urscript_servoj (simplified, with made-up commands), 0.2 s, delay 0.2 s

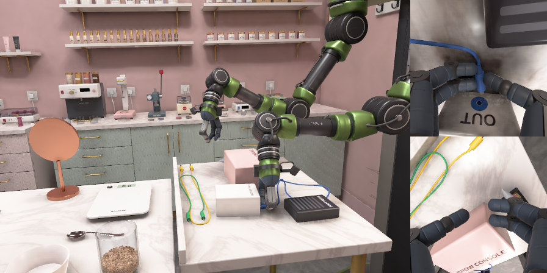R joints 16 29 91 30 -92 136, 650 -348 127, 0 0 -100, -80 -59 0, 23, tips 0 -21 130, 12 20 130, -12 20 130. L joints -27 36 57 -36 -91 -92, 641 -18 0, -2 -4 -100, 47 88 -5, 6, tips 0 14 128, 12 -10 131, -12 -8 131. Torso joints 664. Base. Camera 1125 576 401, -43 -87 -24, -89 45 -3
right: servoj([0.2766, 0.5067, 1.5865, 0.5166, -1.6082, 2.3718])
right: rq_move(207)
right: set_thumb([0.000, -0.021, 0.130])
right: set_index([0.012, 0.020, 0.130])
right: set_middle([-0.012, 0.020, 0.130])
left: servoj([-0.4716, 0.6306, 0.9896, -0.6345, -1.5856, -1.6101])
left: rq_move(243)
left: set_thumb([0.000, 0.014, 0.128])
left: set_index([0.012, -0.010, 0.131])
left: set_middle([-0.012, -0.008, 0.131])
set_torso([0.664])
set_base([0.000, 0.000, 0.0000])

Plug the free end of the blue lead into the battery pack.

right: servoj([0.2765, 0.5075, 1.5858, 0.5165, -1.6085, 2.3721])
right: set_thumb([0.000, -0.020, 0.130])
left: servoj([-0.4717, 0.6291, 0.9813, -0.6298, -1.5809, -1.6060])
left: rq_move(255)
left: set_thumb([0.000, 0.004, 0.123])
left: set_index([0.012, -0.001, 0.126])
left: set_middle([-0.012, -0.002, 0.126])
set_base([0.000, 0.000, 0.0003])
